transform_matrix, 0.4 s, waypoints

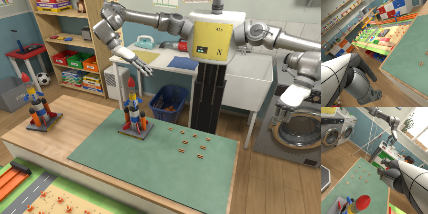R 565 -287 375, 0 4 -100, 3 100 4, 39, tips 30 104 101, 29 155 105, 5 165 110, -19 157 105. L 610 371 325, -1 0 -100, -91 42 1, 13, tips 15 -30 134, 16 -71 135, 7 -47 80, -11 -44 71. Base. Camera 1328 197 830, -74 -32 -59, -39 92 -1
right matrix: -1.000 0.029 0.000 0.565 0.029 0.999 0.041 -0.287 0.002 0.041 -0.999 0.375; gripper: 0.039; thumb: 0.030 0.104 0.101; index: 0.029 0.155 0.105; middle: 0.005 0.165 0.110; ring: -0.019 0.157 0.105
left matrix: -0.425 -0.905 -0.007 0.610 -0.905 0.425 -0.002 0.371 0.004 0.005 -1.000 0.325; gripper: 0.013; thumb: 0.015 -0.030 0.134; index: 0.016 -0.071 0.135; middle: 0.007 -0.047 0.080; ring: -0.011 -0.044 0.071
base: 0.000 0.000 0.000

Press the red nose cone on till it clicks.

right matrix: -0.972 0.211 0.103 0.565 0.232 0.934 0.274 -0.257 -0.038 0.290 -0.956 0.333; thumb: 0.031 0.104 0.101; middle: 0.005 0.165 0.111; ring: -0.019 0.157 0.104
left matrix: -0.425 -0.905 -0.007 0.610 -0.905 0.425 -0.002 0.371 0.005 0.005 -1.000 0.325; gripper: 0.012; ring: -0.011 -0.044 0.070
